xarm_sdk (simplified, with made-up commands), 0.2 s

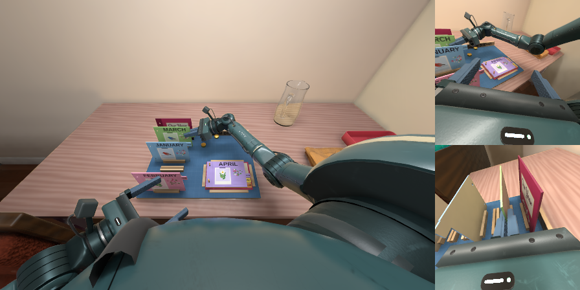R 626 -137 866, 42 85 -33, 90 -44 0, 3. L 295 3 983, 32 -93 -20, -95 -33 1, 110. Base. Head -27 46. Camera 100 -36 1332, 62 -31 -72, -45 -89 0
right.set_servo_cartesian([625.9, -136.9, 866.4, -179.1, -70.6, 63.0])
right.set_gripper_position(23)
left.set_servo_cartesian([294.8, 2.7, 983.2, 178.4, -78.3, -69.5])
left.set_gripper_position(850)
base.move(0.0, 0.0, 0.0)
head.move(-26.7, 46.4)

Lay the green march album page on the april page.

right.set_servo_cartesian([629.1, -139.2, 868.3, -181.4, -70.5, 64.7])
right.set_gripper_position(17)
left.set_servo_cartesian([295.4, 2.6, 982.9, 178.2, -78.3, -69.2])
head.move(-26.6, 46.4)
